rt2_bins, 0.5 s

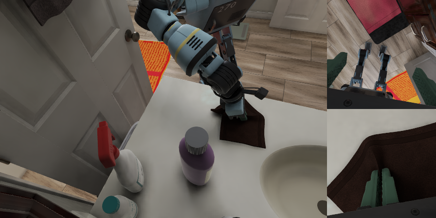R 627 -301 19, 25 35 -90, 83 -56 1, 5. L 400 -1 265, 0 0 -100, 0 -100 0, 110. Camera 870 -619 620, -55 10 -83, 37 92 -13

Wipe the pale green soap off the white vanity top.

0 152 119 128 129 128 128 241 128 128 128 128 128 128 0
